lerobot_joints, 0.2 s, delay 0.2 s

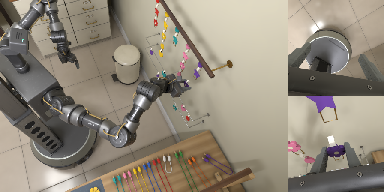R joints 132 75 -98 92 -70 -24 -62, 591 -646 1081, 82 -33 -47, -37 -93 0, 37. L joints 114 10 -117 141 -58 -1 -122, 330 121 745, 0 0 -100, 39 -92 0, 110. Torso joints 529. Base. Camera -25 -883 2085, 36 30 -88, 70 -71 4
{"right_j1.pos": 132.1, "right_j2.pos": 75.2, "right_j3.pos": -98.0, "right_j4.pos": 91.7, "right_j5.pos": -70.3, "right_j6.pos": -23.5, "right_j7.pos": -62.1, "right_grip.pos": 34, "left_j1.pos": 114.2, "left_j2.pos": 9.8, "left_j3.pos": -117.0, "left_j4.pos": 140.8, "left_j5.pos": -57.6, "left_j6.pos": -0.9, "left_j7.pos": -122.0, "left_grip.pos": 100, "t1.pos": 528.8, "forward.pos": 0.0, "left.pos": 0.0, "turn_left.pos": 0.0}

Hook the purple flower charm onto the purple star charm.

{"right_j1.pos": 133.5, "right_j2.pos": 73.8, "right_j3.pos": -97.2, "right_j4.pos": 88.6, "right_j5.pos": -71.8, "right_j6.pos": -22.7, "right_j7.pos": -63.7, "right_grip.pos": 33, "left_j1.pos": 114.3, "left_j2.pos": 9.8, "left_j3.pos": -116.9, "left_j4.pos": 140.8, "left_j5.pos": -57.6, "left_j6.pos": -0.9, "left_j7.pos": -122.0, "left_grip.pos": 100, "t1.pos": 528.4, "forward.pos": 0.0, "left.pos": 0.0, "turn_left.pos": 0.0}
